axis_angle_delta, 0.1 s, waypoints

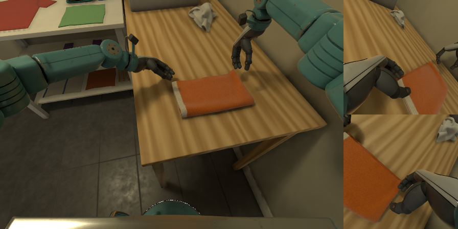R 645 -268 94, -55 -15 -82, 81 15 -57, 46, tips 15 16 124, 21 78 125, 4 77 125. L 621 9 69, -35 -85 -40, -89 16 44, 40, tips 15 -19 124, 21 -75 126, 4 -74 125. Base. Head 0 57. Camera 175 0 480, 54 0 -84, 0 -100 0

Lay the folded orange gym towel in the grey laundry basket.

right position: -0.1 0.0 1.6; rotation: -0.54 -0.82 -0.18 0.4; gripper: 4.7; thumb: 0.0 0.0 0.0; middle: 0.0 0.0 0.0
left position: 0.1 0.8 2.5; rotation: 0.22 -0.97 0.03 3.7; gripper: 4.0; thumb: 0.0 0.1 0.0; index: 0.0 0.0 0.0; middle: -0.1 -0.1 0.0
base: 0.0 0.0 0.0
head: -0.7 0.0
